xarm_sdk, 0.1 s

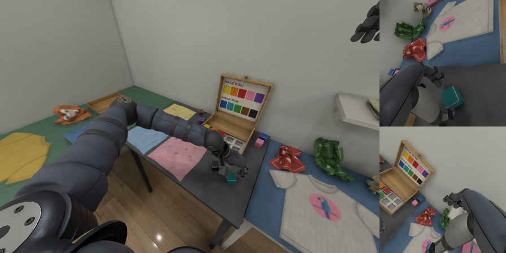R 489 -140 1350, 0 0 -100, 100 0 0, 96, tips 15 -12 123, 21 106 124, 4 106 125, -13 107 122, -28 104 102. L 469 -7 861, 0 0 -100, -44 90 0, 51, tips 14 -14 124, 24 -80 126, 7 -80 126, -10 -40 66, -21 -39 60. Base. Head 25 40. Camera 127 36 1373, 69 32 -64, 42 -91 0
right.set_servo_cartesian([489.2, -140.0, 1350.3, 180.0, 0.0, 90.0])
right.set_gripper_position(850)
right.move_thumb(14.9, -12.0, 123.1)
right.move_index(21.1, 105.6, 124.2)
right.move_middle(3.9, 106.3, 125.3)
right.move_ring(-12.6, 106.7, 121.6)
right.move_little(-28.2, 104.4, 102.2)
left.set_servo_cartesian([468.6, -7.0, 860.6, 180.0, -0.2, -153.8])
left.set_gripper_position(451)
left.move_thumb(14.5, -14.0, 124.4)
left.move_index(23.9, -79.8, 125.7)
left.move_middle(6.6, -80.1, 125.7)
left.move_ring(-9.7, -39.9, 66.2)
left.move_little(-21.0, -39.4, 59.9)
base.move(0.0, 0.0, 0.0)
head.move(25.0, 40.0)

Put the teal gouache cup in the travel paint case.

right.set_servo_cartesian([489.3, -140.1, 1350.0, 180.0, 0.0, 90.0])
left.set_servo_cartesian([468.8, -7.0, 845.4, 180.0, -0.2, -153.7])
left.set_gripper_position(455)
left.move_thumb(14.6, -14.5, 124.4)
left.move_index(23.9, -80.0, 125.7)
left.move_middle(6.6, -80.2, 125.7)
left.move_ring(-9.8, -39.8, 66.1)
left.move_little(-20.8, -39.4, 60.0)
